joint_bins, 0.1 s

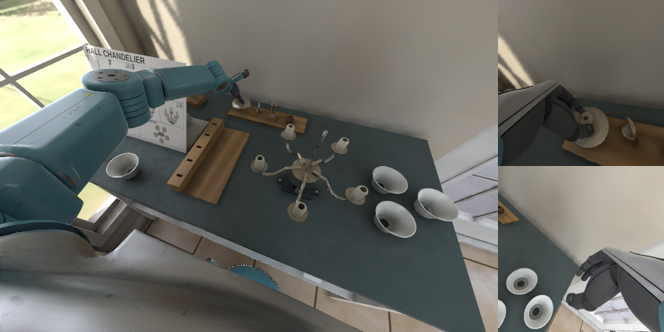R joints 105 73 -67 102 79 -83 28, 538 -400 307, 0 0 -100, 100 0 0, 38, tips 15 20 124, 21 73 125, 4 73 125. L joints 91 31 -96 51 57 -38 89, 771 288 71, 30 -36 -88, -77 -64 -1, 12, tips 15 -26 124, 16 -63 126, 6 -44 68. Torso joints 224. Base. Head 20 56. Camera 170 25 506, 53 20 -83, 35 -94 0

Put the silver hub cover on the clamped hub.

127 128 128 128 128 129 128 102 128 128 128 128 128 128 128 128 128 135 135 122 148 126 123 136 0 128 128 128 128 128 129 128 128 127 129 128 128 128 128 128
